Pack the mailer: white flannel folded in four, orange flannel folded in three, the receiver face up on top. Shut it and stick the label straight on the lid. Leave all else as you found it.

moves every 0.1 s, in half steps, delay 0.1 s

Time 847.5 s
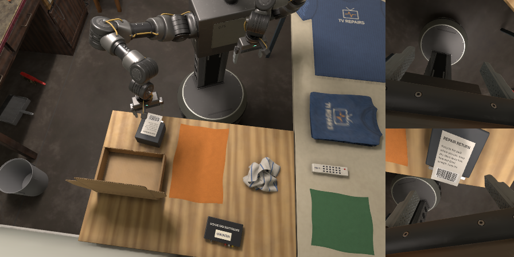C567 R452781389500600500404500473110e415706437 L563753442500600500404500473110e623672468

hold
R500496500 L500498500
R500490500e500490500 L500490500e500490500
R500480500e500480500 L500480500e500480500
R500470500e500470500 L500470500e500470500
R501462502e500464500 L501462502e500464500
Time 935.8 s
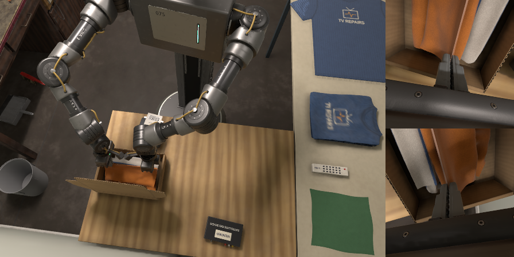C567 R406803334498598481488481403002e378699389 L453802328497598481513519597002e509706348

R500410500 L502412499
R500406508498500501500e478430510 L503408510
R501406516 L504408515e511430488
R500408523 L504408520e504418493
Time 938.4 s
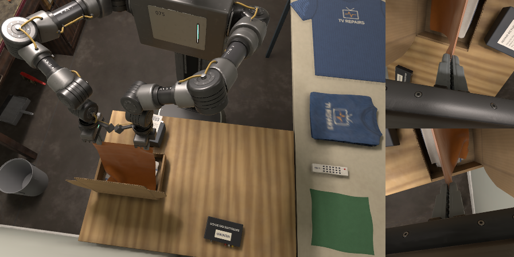C567 R407757343498598480488480403002e369668398 L454757337497598480513521597002e512664348

R495442462504500499500 L497442461
R495440460 L497442459504500499500
R494444456502500501500 L496446455
R494452456502500501500 L496454455502500499500
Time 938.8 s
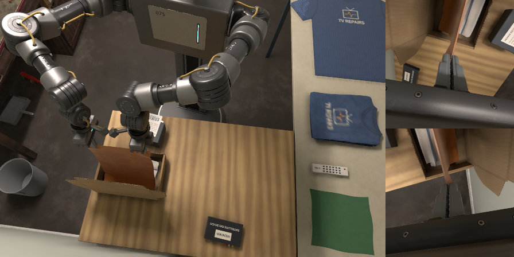C567 R406746335498598482488482402002e374662396 L454745329498598482513518597002e513658349

R495462460 L497464459
R496472470 L497474468
R498488492 L499490490
R501504516 L502504514
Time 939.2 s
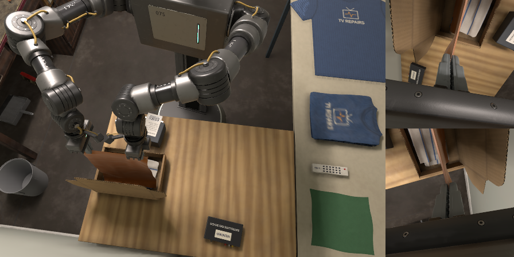C567 R405740329498598483488483402002e378659394 L453740323498598482513518598002e512656351

R503520539 L504520536
R504532549 L506530548e505506495
R505540555 L507540552
R505542553500502500500 L509544552
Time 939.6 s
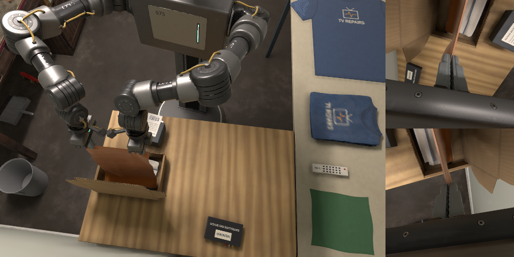C567 R406745338498598482488482402002e372662397 L454745332498598482513519597002e513657350

R507544552498502501500e473518516 L509548552500500500500
R506546550498500501500 L508548550498500501500
R504546545496500501500 L506548544496500499500
R502548537496500501500 L504548536496500499500
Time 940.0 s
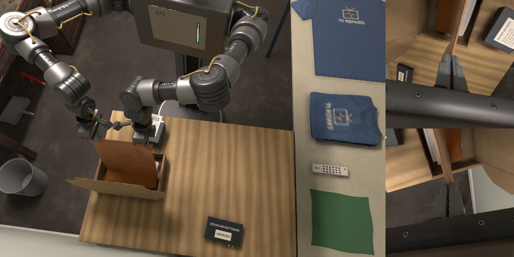C567 R408754347498598480488480403002e367666400 L455754341497598480513520597002e512662348

R500546523494500502500 L502548522496500499500
R499544511494500502500 L503546510496500501500
R501534502 L502536499496500501500
R500524500496500501500 L503524497
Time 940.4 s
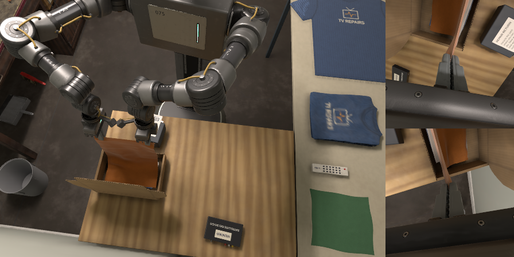C567 R408763350497597477488477403002e365672400 L455763344497597477513523596002e510668348

R500512500 L502512499498500499500
L501506502
hold
hold
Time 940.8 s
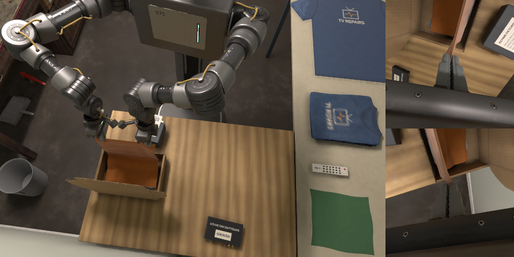C567 R408764350497597476488475404002e365673400 L455764344497597476513525596002e510669348

hold
hold
hold
hold
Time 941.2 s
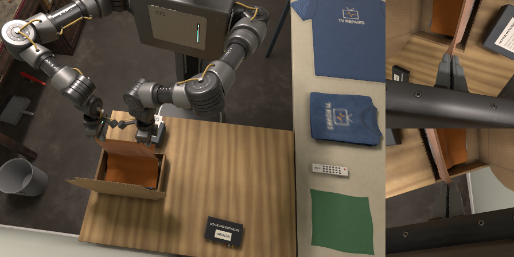C567 R408764350497597476488475404002e365673400 L456764344497597476513525596002e510669348

hold
hold
hold
hold
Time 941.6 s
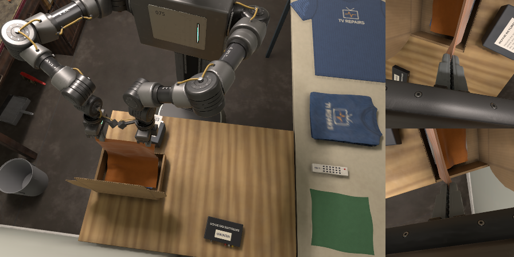C567 R408764350497597476488475404002e365673400 L455764344497597476513525596002e510669348

hold
hold
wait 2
R498504492498500501500 L500508492498500501500
R496512480494500502500 L499514482494500502500
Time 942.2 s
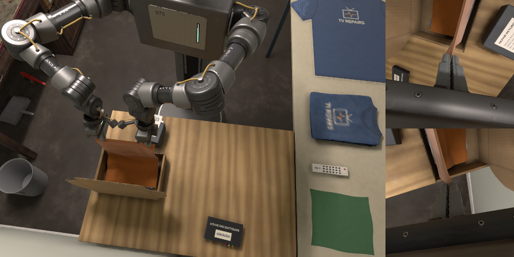C567 R408764350497597476488475404002e365673400 L455764344497597475513525596002e510669348

R494526464488500501500 L498526465488500501500
R493536452484502502500e505528490 L496538451484500501500e487522504
R493546446480502504500e507536490 L494550443482500501500e481530506
R492552442478500504500 L494554441480500502500e481538506
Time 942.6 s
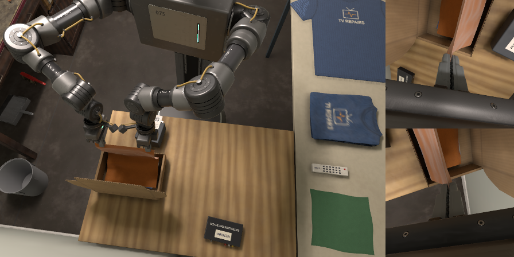C567 R407770342496595468488468406002e366679398 L455770336496594467512533594002e508673348

R492556442478500502500 L494556441478500502500e488552501
R490554445480500502500 L492554442478500504500e493568496
R491552446482500503500 L494554443482500503500
R493550446484500502500 L495552445484500502500e501564498
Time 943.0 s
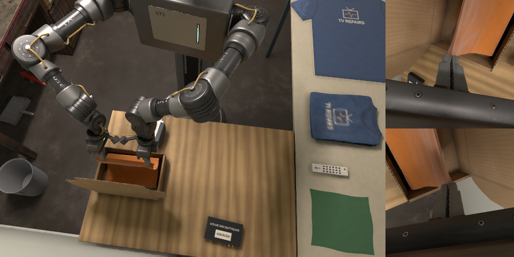C567 R405781331495589455489455411002e368689396 L453780325494589455511545588002e506685348

R493548448486500502500 L495550447486500502500e504564499
R493546448486500502500 L495548445488500501500e506570500
R493544448486500502500 L495546445488500501500e507564502
R493544452488502501500 L496548451488500501500e498560509
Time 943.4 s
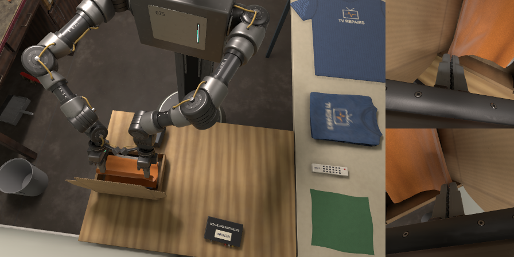C567 R404791320494585448490447416002e372698394 L452790314493585448511553584002e507698348

R494542466 L497546468e502550508
R498542486500500500500 L500542485500500500500e504548507
R501536518508500500500 L504538515508500500500
R506530542516500499500 L507534540516500498500
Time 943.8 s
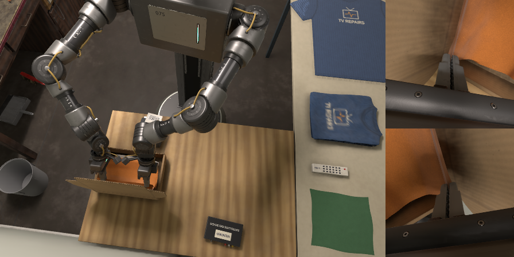C567 R403799315494584446489445417002e375704392 L451799308493584446511555583002e508707349

R506530559522500498500 L508532558522500496500
R506530563526500497500 L509530562528500496500
R506530565530500498500 L510532564530500496500
R507530562532502497500 L509530560532500495500
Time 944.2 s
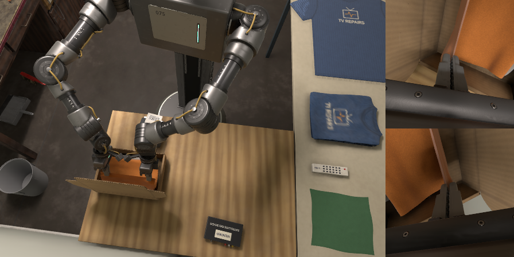C567 R405805326495591459489459410002e375705393 L452805320494591460512541591002e509710349

R508528556534502496500e521500486 L510530555532500495500
R506526550532500497500 L507526548532500495500
R504518536526500497500 L506520536526500497500
R503512524518500499500 L504514522518498497500
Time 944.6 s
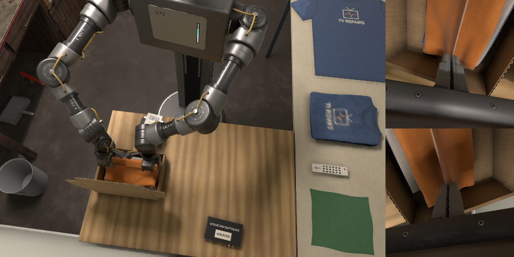C567 R406811336498598480488480403002e379706390 L454810330497598480513520597002e508713351

R499506511510500499500 L501508512510498499500
R499502504 L502504506504500499500
hold
hold
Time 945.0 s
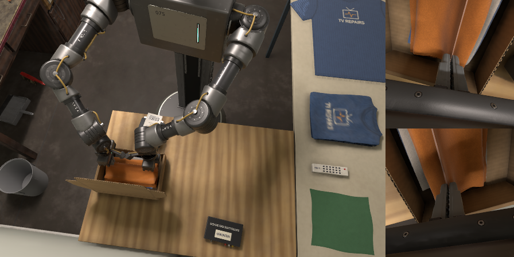C567 R406812338499599486488486402002e380706390 L454812332498599486512514598002e508713351

hold
hold
R500500500500500500518 L502500499500500500518
hold
L501500498
